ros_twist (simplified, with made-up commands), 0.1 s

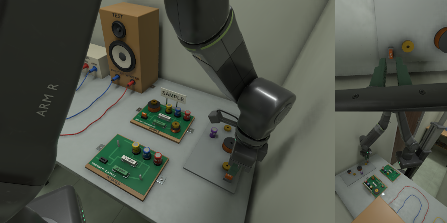R 554 -35 874, 0 0 -100, 83 55 0, 17. Base. Camera 243 -175 1310, 40 64 -66, 87 -50 5

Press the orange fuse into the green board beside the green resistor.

twist: {linear: {x: 0.001, y: 0.001, z: -0.060}, angular: {x: 0.03, y: 0.08, z: -0.26}}
gripper: {position: 0.017}
cmd_vel: {linear: {x: 0.000, y: 0.000}, angular: {z: 0.00}}
